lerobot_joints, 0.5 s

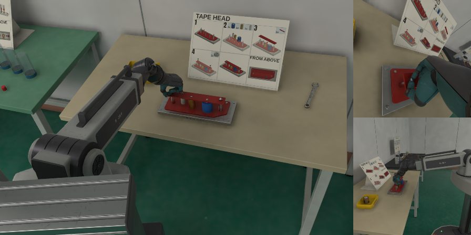R joints 19 79 33 -28 -53 51, 599 -244 78, 0 1 -100, 53 -85 -1, 0, tips 18 35 104, 19 57 102, 6 34 82, -8 30 74, -17 31 66. Torso joints 693. Base. Camera -508 -346 1058, 70 6 -71, -1 -100 -10
{"j1.pos": 18.5, "j2.pos": 79.5, "j3.pos": 33.0, "j4.pos": -28.1, "j5.pos": -53.1, "j6.pos": 51.2, "grip.pos": 0, "thumb_x.pos": 17.7, "thumb_y.pos": 35.4, "thumb_z.pos": 103.9, "index_x.pos": 19.3, "index_y.pos": 56.7, "index_z.pos": 102.4, "middle_x.pos": 6.2, "middle_y.pos": 34.0, "middle_z.pos": 82.4, "ring_x.pos": -8.2, "ring_y.pos": 30.2, "ring_z.pos": 74.5, "little_x.pos": -17.0, "little_y.pos": 31.2, "little_z.pos": 65.5, "t1.pos": 692.6, "forward.pos": 0.0, "left.pos": 0.0, "turn_left.pos": 0.0}

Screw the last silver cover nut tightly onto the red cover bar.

{"j1.pos": 15.0, "j2.pos": 79.9, "j3.pos": 60.3, "j4.pos": -35.8, "j5.pos": -66.4, "j6.pos": 74.5, "grip.pos": 0, "thumb_x.pos": 19.7, "thumb_y.pos": 52.4, "thumb_z.pos": 93.9, "index_x.pos": 22.2, "index_y.pos": 42.7, "index_z.pos": 93.3, "middle_x.pos": 7.0, "middle_y.pos": 31.9, "middle_z.pos": 74.6, "ring_x.pos": -8.2, "ring_y.pos": 28.2, "ring_z.pos": 67.3, "little_x.pos": -16.3, "little_y.pos": 30.1, "little_z.pos": 58.7, "t1.pos": 692.4, "forward.pos": 0.0, "left.pos": 0.0, "turn_left.pos": 0.0}
